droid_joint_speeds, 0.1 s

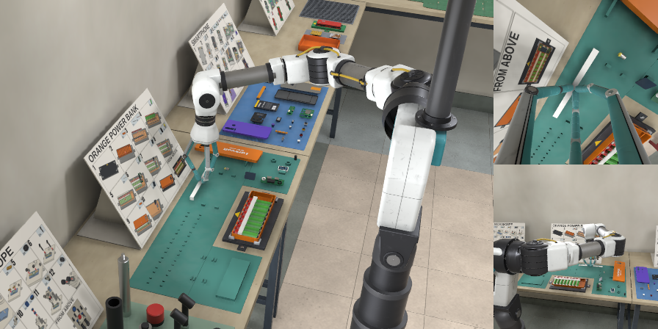R joints 73 49 -84 72 -99 79 22, 598 -305 24, 0 0 -100, -100 -2 0, 2, tips 0 -12 198, 4 2 199, -5 3 199. Torso joints 405. Base. Camera 65 1356 1227, 20 -81 -55, -96 -27 6

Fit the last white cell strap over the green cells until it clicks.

[0.11, 0.11, 0.03, 0.28, 0.02, 0.17, 0.16, 0.98, 0.000, 0.000, 0.000, 0.000, 0.000, 0.000, 0.000, 0.000, 0.000, 0.000, 0.000, 0.000, 0.00]
